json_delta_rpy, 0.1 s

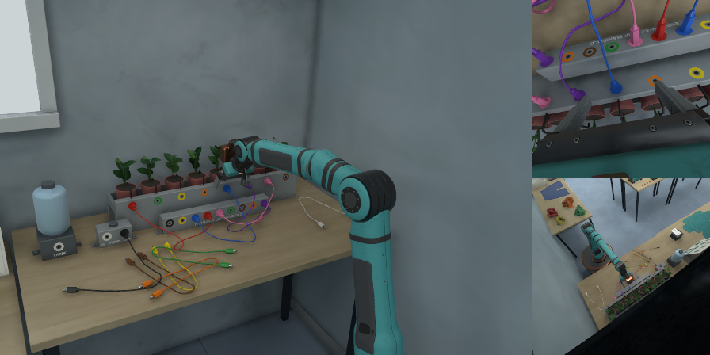R 884 -78 158, 58 -8 -81, 14 99 0, 110. Camera -440 917 910, 68 -61 -40, -65 -76 5

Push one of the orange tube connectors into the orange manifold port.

{"arm": {"position": {"x": -16.3, "y": 21.0, "z": 9.3}, "rotation": {"roll": -0.1, "pitch": -0.1, "yaw": 2.5}}}
